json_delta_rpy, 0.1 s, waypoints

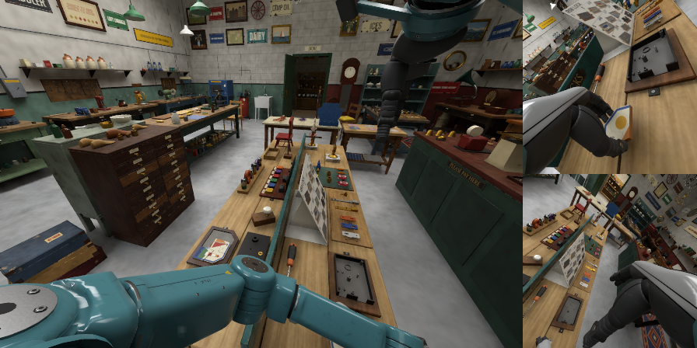R 484 46 589, 0 0 -100, 100 0 0, 96, tips 15 -12 123, 21 106 124, 4 106 125. L 418 4 49, 0 0 -100, -56 -83 0, 47, tips 15 -13 124, 21 -78 126, 4 -73 125. Base. Camera 108 49 664, 74 48 -47, 55 -84 0

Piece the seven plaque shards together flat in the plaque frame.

{"right": {"position": {"x": -0.1, "y": 0.2, "z": -0.5}}, "left": {"position": {"x": 20.2, "y": 67.1, "z": 38.2}, "rotation": {"roll": 0.1, "pitch": -0.2, "yaw": -17.6}, "grip": 0.33, "thumb": {"thumb_x": 0.9, "thumb_y": -14.3, "thumb_z": -1.9}, "index": {"index_x": -0.3, "index_y": 9.5, "index_z": -1.1}, "middle": {"middle_x": 0.3, "middle_y": 5.2, "middle_z": -1.2}}, "base": {"forward": -0.5, "left": -0.5, "turn_left": 0.0}}
